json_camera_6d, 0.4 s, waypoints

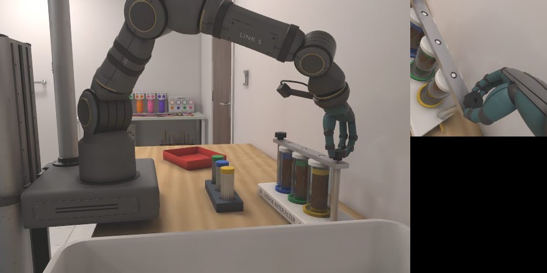R 271 30 682, 0 99 15, 82 -9 57, 28, tips 12 19 104, 20 59 105, 6 59 105. Base. Camera 328, 0 -99 -16
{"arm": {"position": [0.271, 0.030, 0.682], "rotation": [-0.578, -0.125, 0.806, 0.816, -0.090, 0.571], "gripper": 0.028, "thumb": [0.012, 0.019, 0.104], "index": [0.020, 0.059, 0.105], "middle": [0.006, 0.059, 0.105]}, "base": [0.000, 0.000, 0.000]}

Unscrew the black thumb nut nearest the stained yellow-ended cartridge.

{"arm": {"position": [0.271, 0.029, 0.682], "rotation": [-0.943, -0.048, 0.329, 0.332, -0.153, 0.931], "gripper": 0.013, "thumb": [0.014, 0.034, 0.101], "index": [0.019, 0.052, 0.104], "middle": [0.005, 0.052, 0.103]}, "base": [0.000, 0.000, 0.000]}
